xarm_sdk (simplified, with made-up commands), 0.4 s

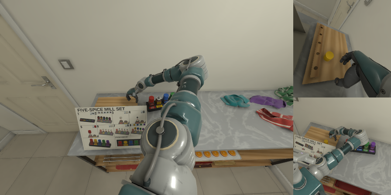R 378 -570 120, -2 1 -100, 99 -12 -2, 55, tips 15 12 124, 24 82 126, 7 82 126, -10 40 66, -21 39 60. Base. Head -70 45. Camera 79 -84 710, 24 -66 -71, -94 -34 0
arm.set_servo_cartesian([377.5, -569.7, 120.0, -178.7, -0.2, 82.8])
arm.set_gripper_position(484)
arm.move_thumb(15.0, 12.0, 124.2)
arm.move_index(24.0, 81.6, 125.5)
arm.move_middle(6.6, 81.6, 125.8)
arm.move_ring(-9.8, 40.0, 65.8)
arm.move_little(-21.3, 38.9, 59.6)
base.move(0.0, 0.0, 0.0)
head.move(-70.0, 44.7)

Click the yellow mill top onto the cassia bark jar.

arm.set_servo_cartesian([440.9, -530.8, 90.6, -178.7, -0.5, 96.5])
arm.move_thumb(15.2, 12.1, 124.2)
arm.move_index(23.8, 82.0, 125.5)
arm.move_middle(6.6, 81.5, 125.8)
arm.move_ring(-9.8, 40.0, 65.7)
arm.move_little(-20.9, 38.7, 59.8)
head.move(-69.9, 44.7)
